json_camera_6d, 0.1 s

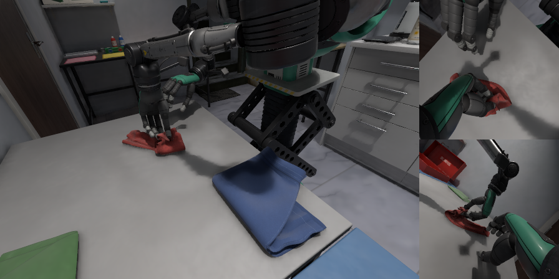R -116 -117 666, -34 93 12, -56 -10 -82, 49, tips 15 15 124, 21 79 126, 4 79 125, -13 79 122, -27 81 109. L -123 -16 557, 32 95 0, 34 -11 -93, 0, tips 14 -36 125, 21 -50 126, 3 -51 126, -13 -47 122, -28 -49 109. Base. Camera 487, -5 -82 -57
{"right": {"position": [-0.116, -0.117, 0.666], "rotation": [0.753, 0.345, -0.560, -0.564, -0.100, -0.820], "gripper": 0.049, "thumb": [0.015, 0.015, 0.124], "index": [0.021, 0.079, 0.126], "middle": [0.004, 0.079, 0.125], "ring": [-0.013, 0.079, 0.122], "little": [-0.027, 0.081, 0.109]}, "left": {"position": [-0.123, -0.016, 0.557], "rotation": [0.887, -0.296, 0.355, 0.337, -0.112, -0.935], "gripper": 0.000, "thumb": [0.014, -0.036, 0.125], "index": [0.021, -0.050, 0.126], "middle": [0.003, -0.051, 0.126], "ring": [-0.013, -0.047, 0.122], "little": [-0.028, -0.049, 0.109]}, "base": [0.000, 0.000, 0.000]}

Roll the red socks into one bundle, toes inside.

{"right": {"position": [-0.136, -0.123, 0.677], "rotation": [0.807, 0.302, -0.507, -0.507, -0.085, -0.858], "gripper": 0.048, "thumb": [0.015, 0.014, 0.124], "index": [0.021, 0.079, 0.126], "middle": [0.004, 0.078, 0.125], "ring": [-0.013, 0.078, 0.121], "little": [-0.027, 0.080, 0.110]}, "left": {"position": [-0.124, -0.013, 0.564], "rotation": [0.874, -0.309, 0.374, 0.359, -0.106, -0.927], "gripper": 0.000, "thumb": [0.019, -0.072, 0.108], "index": [0.019, -0.032, 0.117], "middle": [0.005, -0.042, 0.120], "ring": [-0.013, -0.047, 0.122], "little": [-0.028, -0.049, 0.109]}, "base": [0.000, 0.000, 0.000]}
